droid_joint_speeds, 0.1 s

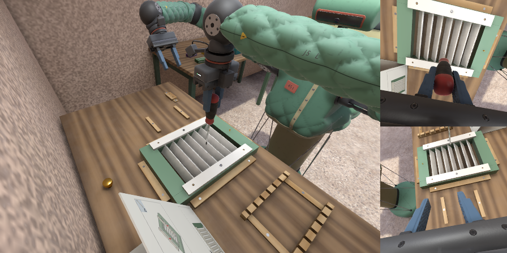R joints 130 65 -115 108 -37 73 121, 676 -293 252, -6 66 -75, 100 9 0, 52. L joints 114 30 -91 101 112 -96 -14, 709 11 249, 0 0 -100, -100 -6 0, 29. Torso joints 465. Camera 990 321 532, -42 -62 -67, -84 54 3

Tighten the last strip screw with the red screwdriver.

[0.00, 0.00, 0.00, 0.00, 0.00, 0.00, -0.01, 0.53, 0.18, 0.28, -0.23, 0.15, 0.11, 0.08, 1.53, 1.00, 0.000]
